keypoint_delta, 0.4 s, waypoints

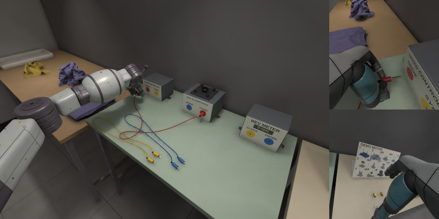R 455 215 110, 0 100 0, 96 0 28, 119, tips 21 -14 152, 30 130 154, 6 130 155. L -173 583 937, 35 91 23, 80 -17 -57, 0, tips 24 -42 133, 27 -69 135, 9 -55 79. Base. Camera 1485, -1 60 80, 100 1 0

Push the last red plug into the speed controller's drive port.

R500500500t500500500 L504499505504499500497500505t501492497i501506497m500500500 B500500500
